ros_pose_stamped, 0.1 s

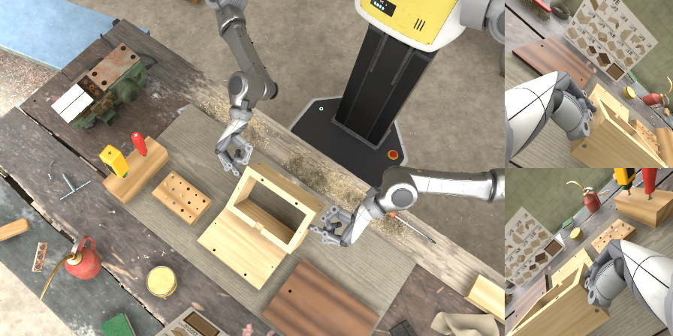R 631 -107 941, 35 83 -44, 76 -52 -39, 0, tips 22 48 87, 17 59 137, 7 47 80, -11 43 72. L 634 132 942, 33 -84 -44, -77 -51 39, 0, tips 23 -48 87, 23 -54 136, 6 -47 81, -11 -43 72. Base. Camera 999 182 2055, -33 -23 -92, -61 79 2
right_pose: {position: {x: 0.6313, y: -0.1074, z: 0.9409}, orientation: {x: -0.793, y: -0.299, z: -0.364, w: 0.386}}
right_gripper: {position: 0.0000}
right_thumb: {thumb_x: 0.0225, thumb_y: 0.0477, thumb_z: 0.0872}
right_index: {index_x: 0.0172, index_y: 0.0591, index_z: 0.1366}
right_middle: {middle_x: 0.0069, middle_y: 0.0471, middle_z: 0.0801}
right_ring: {ring_x: -0.0105, ring_y: 0.0431, ring_z: 0.0716}
left_pose: {position: {x: 0.6342, y: 0.1317, z: 0.9415}, orientation: {x: 0.789, y: -0.309, z: 0.361, w: 0.389}}
left_gripper: {position: 0.0000}
left_thumb: {thumb_x: 0.0225, thumb_y: -0.0477, thumb_z: 0.0868}
left_index: {index_x: 0.0226, index_y: -0.0545, index_z: 0.1357}
left_middle: {middle_x: 0.0063, middle_y: -0.0467, middle_z: 0.0806}
left_ring: {ring_x: -0.0109, ring_y: -0.0432, ring_z: 0.0718}
base: {forward: 0.0000, left: 0.0000, turn_left: 0.000}

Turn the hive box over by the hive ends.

right_pose: {position: {x: 0.6292, y: -0.0961, z: 0.9342}, orientation: {x: -0.787, y: -0.304, z: -0.365, w: 0.394}}
right_gripper: {position: 0.0002}
right_thumb: {thumb_x: 0.0228, thumb_y: 0.0476, thumb_z: 0.0872}
right_index: {index_x: 0.0212, index_y: 0.0371, index_z: 0.1286}
right_middle: {middle_x: 0.0069, middle_y: 0.0472, middle_z: 0.0800}
right_ring: {ring_x: -0.0105, ring_y: 0.0431, ring_z: 0.0715}
left_pose: {position: {x: 0.6321, y: 0.1207, z: 0.9337}, orientation: {x: 0.783, y: -0.315, z: 0.361, w: 0.397}}
left_thumb: {thumb_x: 0.0228, thumb_y: -0.0476, thumb_z: 0.0867}
left_index: {index_x: 0.0226, index_y: -0.0335, index_z: 0.1257}
left_middle: {middle_x: 0.0062, middle_y: -0.0466, middle_z: 0.0805}
left_ring: {ring_x: -0.0109, ring_y: -0.0432, ring_z: 0.0717}
base: {forward: 0.0001, left: 0.0000, turn_left: 0.000}
